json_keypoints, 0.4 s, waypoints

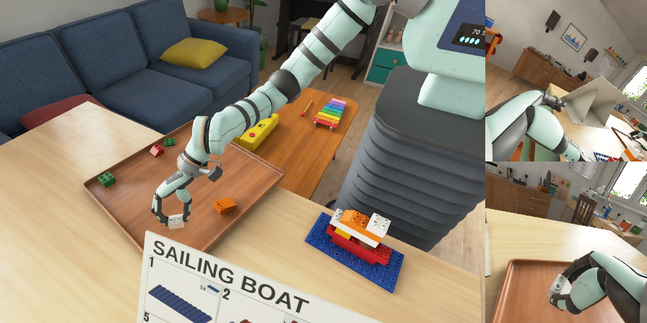R 557 -436 55, 28 25 -93, 68 -73 0, 26, tips 13 20 104, 17 59 105, 3 59 105. L 361 278 153, 10 -98 -16, -99 -11 5, 81, tips 13 10 103, 18 -89 104, 3 -89 105. Base. Camera 754 -138 549, -61 -38 -70, -53 85 0
{"right": {"points": [523.9, -466.0, 166.4, 541.7, -418.9, 55.1, 572.8, -452.3, 55.3], "thumb": [13.1, 20.5, 104.3], "index": [16.7, 58.5, 104.9], "middle": [3.1, 58.9, 104.8]}, "left": {"points": [349.2, 396.1, 171.6, 311.5, 272.7, 155.1, 411.4, 283.8, 150.5], "thumb": [12.7, 10.3, 103.3], "index": [17.8, -89.0, 104.3], "middle": [3.4, -89.5, 105.3]}, "base": [0.0, 0.0, 0.000]}

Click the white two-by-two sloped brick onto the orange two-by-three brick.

{"right": {"points": [472.7, -356.5, 211.9, 482.8, -308.9, 101.1, 510.4, -325.2, 101.2], "thumb": [15.2, 48.5, 93.3], "index": [16.7, 39.9, 98.9], "middle": [3.7, 49.3, 101.6]}, "left": {"points": [349.2, 396.2, 171.5, 311.6, 272.8, 155.0, 411.4, 283.9, 150.5]}, "base": [0.0, -0.1, 0.000]}
